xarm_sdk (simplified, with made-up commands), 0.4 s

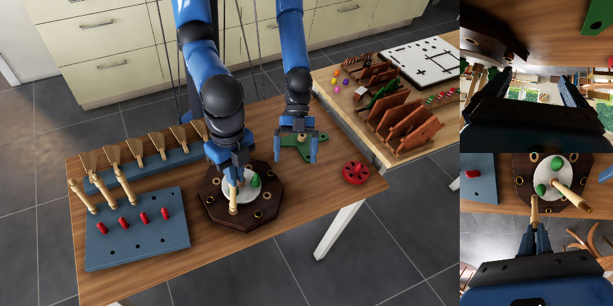R 496 -480 932, 17 -3 -98, 18 98 0, 9. L 529 -252 805, 48 -60 -64, 77 63 -1, 94. Base. Camera 742 -764 1512, -41 45 -79, 74 67 -1
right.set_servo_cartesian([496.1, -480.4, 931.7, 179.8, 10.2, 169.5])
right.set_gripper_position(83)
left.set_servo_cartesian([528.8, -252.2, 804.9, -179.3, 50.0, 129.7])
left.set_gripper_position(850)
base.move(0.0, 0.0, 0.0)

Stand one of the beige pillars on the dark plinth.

right.set_servo_cartesian([495.7, -480.2, 908.2, 179.8, 10.2, 169.5])
right.set_gripper_position(0)
left.set_servo_cartesian([528.7, -252.3, 805.2, -179.4, 50.0, 129.7])
base.move(-0.1, -0.1, 0.0)
